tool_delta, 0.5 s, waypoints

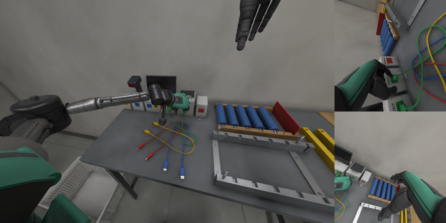R 192 55 348, 0 100 0, 44 0 90, 96, tips 15 -12 123, 21 106 124, 4 106 125, -13 107 122, -28 104 102. L 45 377 481, 0 79 62, -100 0 0, 16, tips 15 -25 125, 17 -69 126, 6 -44 69, -10 -41 60, -22 -40 55. Base. Head 26 30. Camera 1264, -5 63 78, 100 8 0

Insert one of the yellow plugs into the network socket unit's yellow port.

R500500500 L524601488456498445501t499501500i498500500m500501506r500501505l501500503 B500500500
